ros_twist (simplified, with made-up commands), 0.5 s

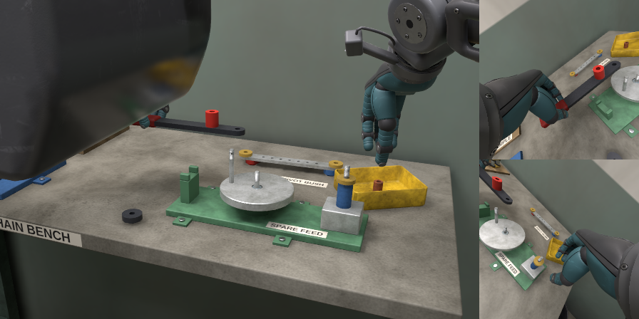R 454 -240 141, 0 0 -100, 95 30 0, 37, tips 15 21 125, 21 73 125, 4 74 125, -12 73 121. L 487 130 135, 0 -11 -99, -98 19 -2, 20, tips 17 -28 125, 20 -64 126, 4 -62 125, -12 -59 121. Base. Camera -218 -278 383, 87 31 -38, 34 -94 1

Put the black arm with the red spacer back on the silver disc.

right_twist: {linear: {x: 0.000, y: 0.000, z: 0.000}, angular: {x: 0.00, y: 0.00, z: 0.00}}
right_gripper: {position: 0.038}
right_thumb: {thumb_x: 0.000, thumb_y: 0.000, thumb_z: 0.000}
right_index: {index_x: 0.000, index_y: 0.000, index_z: 0.000}
right_middle: {middle_x: 0.000, middle_y: 0.000, middle_z: 0.000}
right_ring: {ring_x: 0.000, ring_y: 0.000, ring_z: 0.000}
left_twist: {linear: {x: -0.042, y: -0.075, z: -0.012}, angular: {x: 0.01, y: 0.00, z: -0.05}}
left_gripper: {position: 0.005}
left_thumb: {thumb_x: -0.004, thumb_y: 0.000, thumb_z: 0.000}
left_index: {index_x: 0.000, index_y: 0.000, index_z: 0.000}
left_middle: {middle_x: 0.000, middle_y: 0.000, middle_z: 0.000}
left_ring: {ring_x: 0.000, ring_y: 0.000, ring_z: 0.000}
cmd_vel: {linear: {x: 0.000, y: 0.000}, angular: {z: 0.000}}
